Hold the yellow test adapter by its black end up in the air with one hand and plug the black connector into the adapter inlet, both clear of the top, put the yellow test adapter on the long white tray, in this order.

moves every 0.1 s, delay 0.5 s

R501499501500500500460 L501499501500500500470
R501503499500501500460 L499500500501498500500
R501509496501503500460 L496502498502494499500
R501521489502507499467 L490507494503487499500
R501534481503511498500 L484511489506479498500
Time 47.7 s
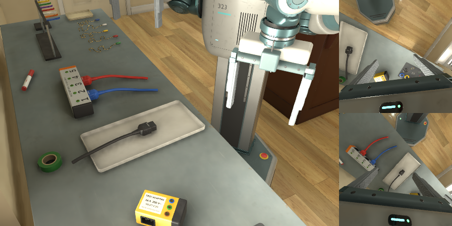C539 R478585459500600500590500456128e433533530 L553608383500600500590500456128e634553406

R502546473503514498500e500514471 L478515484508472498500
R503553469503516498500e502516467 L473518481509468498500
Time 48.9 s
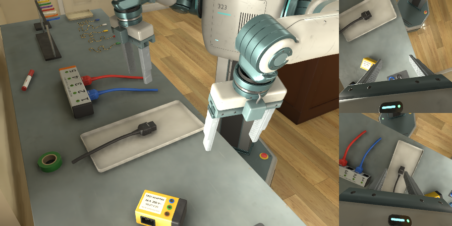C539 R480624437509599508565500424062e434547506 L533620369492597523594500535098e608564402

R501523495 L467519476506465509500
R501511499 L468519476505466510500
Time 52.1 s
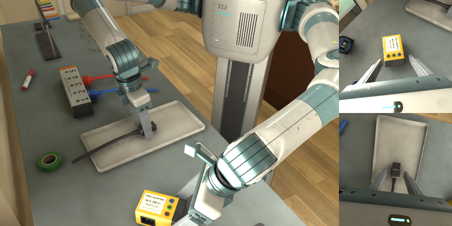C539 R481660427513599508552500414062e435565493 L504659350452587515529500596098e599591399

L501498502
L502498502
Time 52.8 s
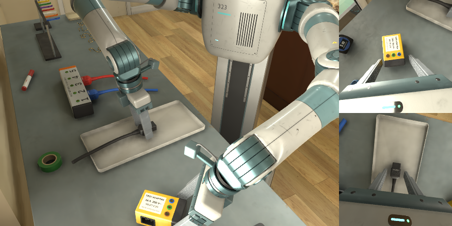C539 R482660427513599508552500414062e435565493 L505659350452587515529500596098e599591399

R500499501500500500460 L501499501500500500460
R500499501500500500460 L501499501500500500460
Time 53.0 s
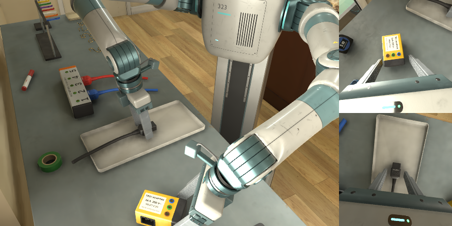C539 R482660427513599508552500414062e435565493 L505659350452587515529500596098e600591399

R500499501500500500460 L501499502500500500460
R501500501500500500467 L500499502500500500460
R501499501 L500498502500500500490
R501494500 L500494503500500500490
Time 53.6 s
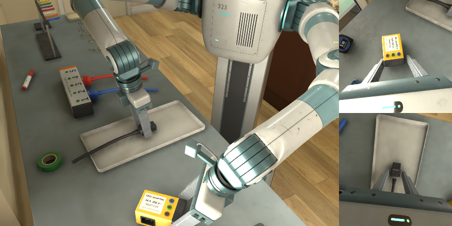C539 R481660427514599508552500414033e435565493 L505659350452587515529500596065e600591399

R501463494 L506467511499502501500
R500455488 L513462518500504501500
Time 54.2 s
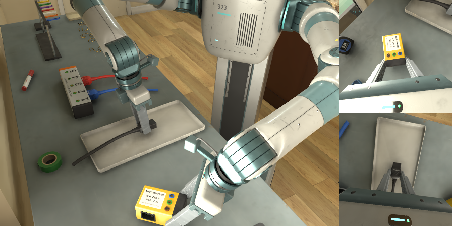C539 R481654425514599508552500414033e435562493 L505653352453587515530500596065e602587399

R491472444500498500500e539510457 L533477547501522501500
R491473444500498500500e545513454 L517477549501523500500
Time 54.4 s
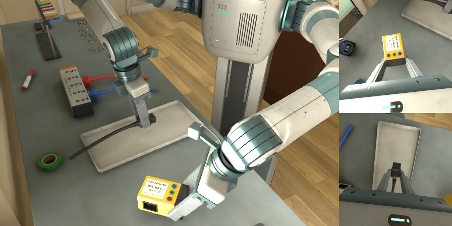C539 R481646423514599508552500414033e437560493 L508647356453587516533500594065e607583398

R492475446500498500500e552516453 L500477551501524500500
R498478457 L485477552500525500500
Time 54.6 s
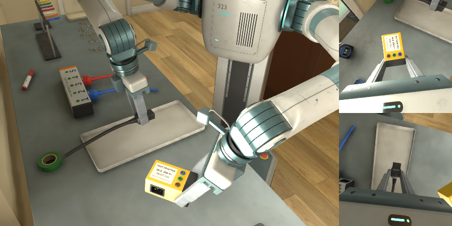C539 R480640416514599509552500415033e441558489 L514643362455587520541500591065e614580398

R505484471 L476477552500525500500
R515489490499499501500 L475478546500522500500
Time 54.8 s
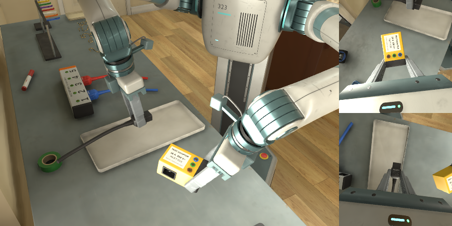C539 R479635407515598510553500415033e447559483 L520639369457587525552500586065e621578398

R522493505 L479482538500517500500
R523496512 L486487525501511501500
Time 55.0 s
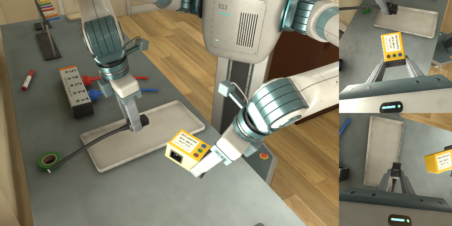C539 R478631397515598510554501416033e454561475 L521636376461587531563500578065e622576398

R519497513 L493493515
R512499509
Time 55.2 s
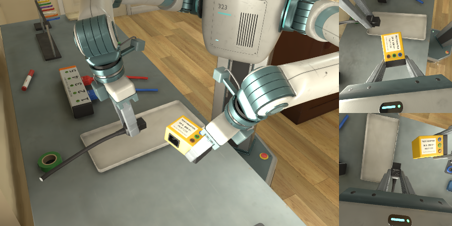C539 R478628391515598511555501416033e462563470 L518632385466587536573500568065e617574399

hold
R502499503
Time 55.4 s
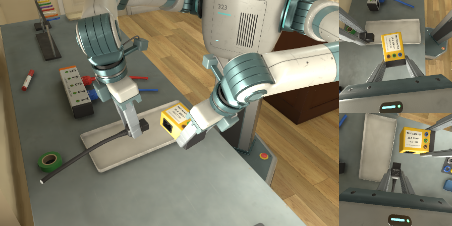C539 R481627391514598510555501417033e463562469 L514629391471587539580500559065e612573399

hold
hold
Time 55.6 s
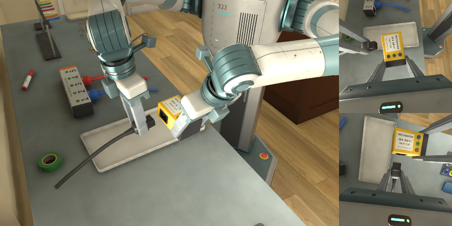C539 R484626393514599510555500417033e462560471 L512628394472587541583500556065e610573400

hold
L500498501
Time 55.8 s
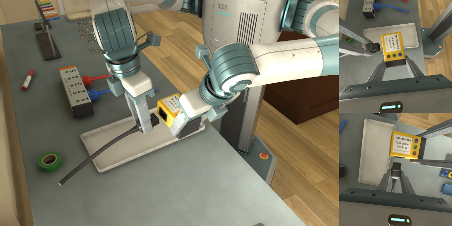C539 R486626393514598510555500417033e461560471 L512628395472587542583500556065e610573400

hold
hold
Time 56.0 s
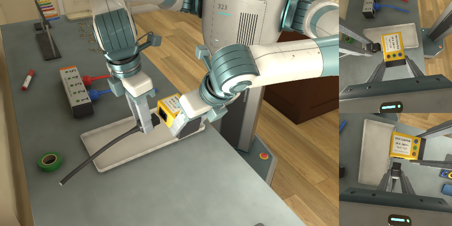C539 R486626394515598510555500417033e461560471 L512628395472586542583500555065e610573400

hold
R501496502497499503500 L501496501496500497500
R503494502495498506500 L502494500492500494500e488482506
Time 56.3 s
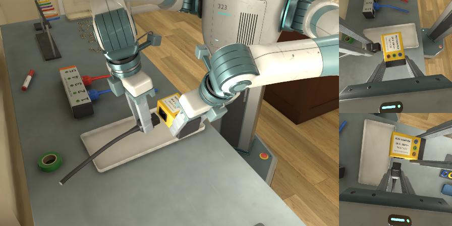C539 R486626394515598510555500417033e461560472 L512628395472587542583500556065e610573400

R504493502493498509500 L502492500489500492500
R504493503494498509500 L502492500489500492500
R503495502 L501495501492500495500
R501496501498499503500
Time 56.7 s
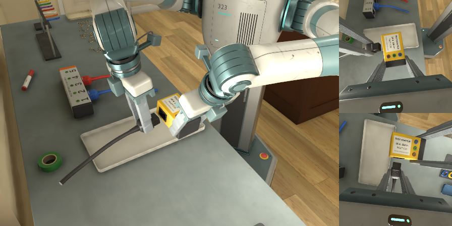C539 R486626394515598510555500417033e461559472 L512628395472587542583500556065e609572400

R500499500499500501500
hold
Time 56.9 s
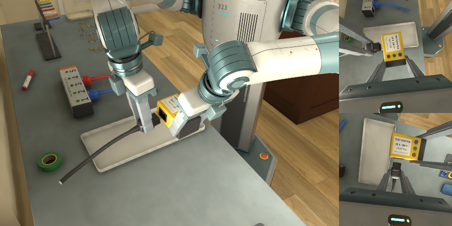C539 R486626394511599507556500417033e461556473 L512627394476590537583500555065e608568401

L500498501500500500500
hold
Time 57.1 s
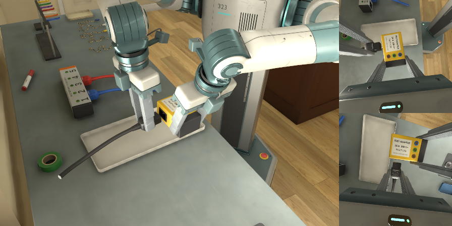C539 R487625394505600504557500418033e461554474 L512626394480593531583499556065e606565402

R502498503
R503499503500500501500 L501498501
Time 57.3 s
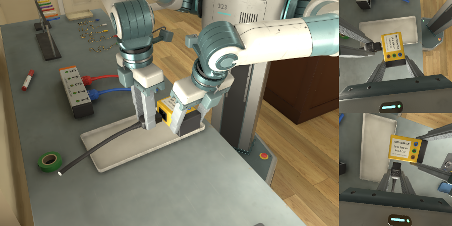C539 R487624394504600503557500418033e461554474 L512626394481594529583500555065e606564403

R505499504
R506499505
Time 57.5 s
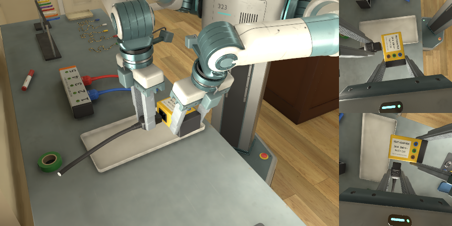C539 R487624394504600503557500418033e461554475 L512626394481594529583500556065e606564403

R507498506
R506498506
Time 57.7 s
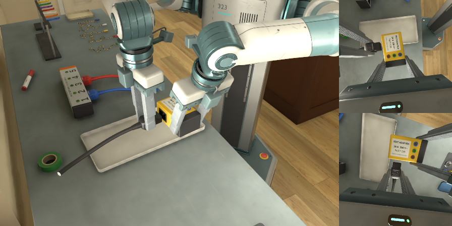C539 R487624394504600503557500418033e461554475 L512626394481594529583500555065e606564403

R506498506 L500498502
R507499506500501500500
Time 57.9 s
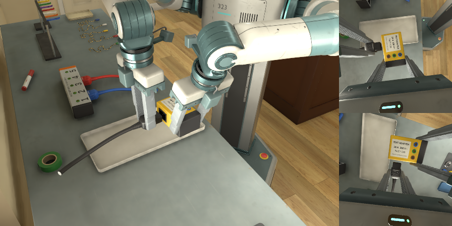C539 R488624394504600503557500418033e461553475 L512626394481594529583500555065e606564403

R507499506500502499500
R507499506
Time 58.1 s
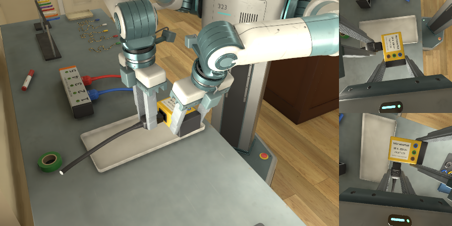C539 R489625395503600503557501418033e461553475 L512626394481594529583500555065e606564403

R507499506501502499500
R508499507
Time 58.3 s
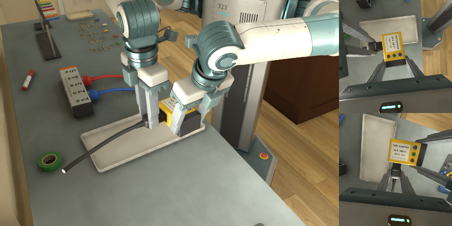C539 R489624395503600503557500418033e461552475 L512626394481594529583500555065e606564403

R509499507501501498500
R510499508501501498500
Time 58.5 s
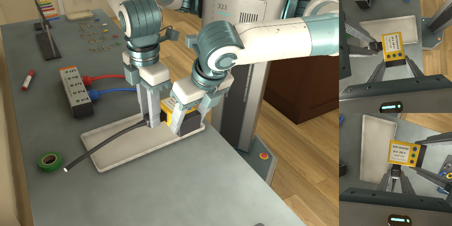C539 R490624396503600503557500418033e461552476 L512626394481594529583499555065e606564403

R511499508e502500499
R509499507501501498500e503500498
